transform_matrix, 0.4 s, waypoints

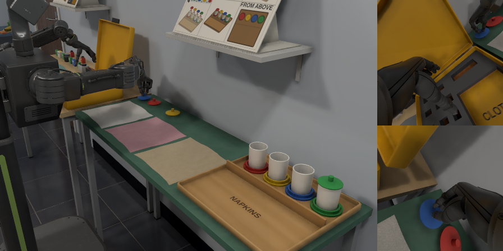R 617 167 37, 0 0 -100, 88 47 0, 6, tips 13 28 105, 20 45 106, 5 48 106, -8 35 48, -18 33 44. L 415 405 182, 0 0 -100, -100 0 0, 81, tips 13 10 103, 18 -89 104, 3 -90 105, -11 -90 102, -24 -88 86. Base. Camera -224 -1406 645, 53 74 -41, 81 -58 0
right matrix: -0.475 0.880 0.000 0.617 0.880 0.475 0.000 0.167 0.000 0.000 -1.000 0.037; gripper: 0.006; thumb: 0.013 0.028 0.105; index: 0.020 0.045 0.106; middle: 0.005 0.048 0.106; ring: -0.008 0.035 0.048; little: -0.018 0.033 0.044
left matrix: 0.000 -1.000 -0.002 0.415 -1.000 0.000 -0.001 0.405 0.001 0.002 -1.000 0.182; gripper: 0.081; thumb: 0.013 0.010 0.103; index: 0.018 -0.089 0.104; middle: 0.003 -0.090 0.105; ring: -0.011 -0.090 0.102; little: -0.024 -0.088 0.086
base: 0.000 0.000 0.000

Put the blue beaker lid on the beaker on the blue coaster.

right matrix: -0.468 0.884 0.000 0.616 0.884 0.468 -0.001 0.161 -0.001 -0.001 -1.000 0.064; gripper: 0.000; thumb: 0.014 0.039 0.102; index: 0.018 0.038 0.103; middle: 0.005 0.042 0.103; ring: -0.009 0.036 0.047; little: -0.018 0.034 0.043
